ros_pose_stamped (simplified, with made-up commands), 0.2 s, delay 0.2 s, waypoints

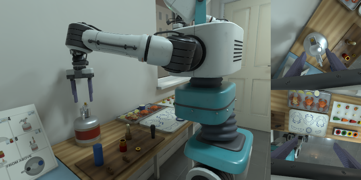R 330 -370 482, 0 0 -100, 0 -100 0, 128. L 587 251 242, 0 0 -100, -72 -69 0, 69. Base. Camera -166 671 441, 65 -73 -20, -75 -66 -6
right_pose: {position: {x: 0.3296, y: -0.3698, z: 0.4823}, orientation: {x: -1.000, y: 0.000, z: -0.001, w: 0.001}}
right_gripper: {position: 0.1280}
left_pose: {position: {x: 0.5867, y: 0.2515, z: 0.2417}, orientation: {x: 0.919, y: -0.394, z: -0.001, w: 0.000}}
left_gripper: {position: 0.0692}
base: {forward: 0.0000, left: 0.0000, turn_left: 0.000}

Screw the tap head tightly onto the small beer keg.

left_pose: {position: {x: 0.5871, y: 0.2514, z: 0.2414}, orientation: {x: 0.998, y: 0.055, z: -0.002, w: 0.001}}
base: {forward: -0.0004, left: 0.0000, turn_left: 0.000}
